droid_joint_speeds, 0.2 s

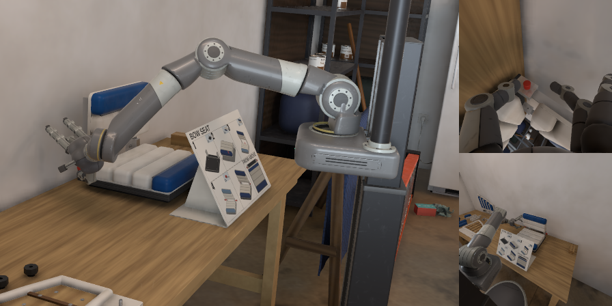R joints -7 72 30 69 99 -90 -44, 843 85 121, 60 -67 -44, 52 -9 85, 58, tips 0 -42 176, 30 124 157, 0 40 178, -30 125 157. Torso joints 765. Base. Camera 137 1715 679, 13 -95 -28, -99 -15 7

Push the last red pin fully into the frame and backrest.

[-0.06, -0.33, 0.05, 0.28, 0.26, -0.19, 0.06, 0.61, 0.000, 0.000, 0.000, 0.000, 0.000, 0.000, 0.000, 0.000, 0.000, 0.000, 0.000, 0.000, -0.001, 0.000, 0.000, 0.00]
